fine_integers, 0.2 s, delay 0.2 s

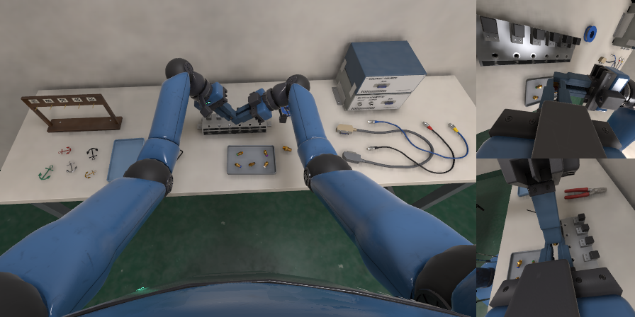R 655 -25 109, 0 81 -58, 100 -1 0, 13. L 655 -5 127, -1 -59 -81, -1 -81 59, 11. Camera 97 -3 791, 50 -3 -86, -5 -100 0
65469,-2492,10923,-16549,-16456,-8506,1338,65484,-474,12702,25107,-104,-66,1096

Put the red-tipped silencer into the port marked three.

65396,-2469,10876,-16548,-16455,-8508,3038,65472,-442,12721,25114,-101,-66,41
